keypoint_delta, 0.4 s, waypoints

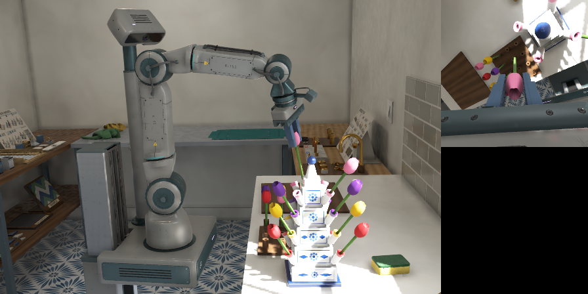R 207 298 1326, 24 95 20, -55 30 -78, 25. Base. Camera 1608, -1 23 97, 100 4 0

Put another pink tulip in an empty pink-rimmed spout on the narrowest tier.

R413472363527476523537487533 B500500500
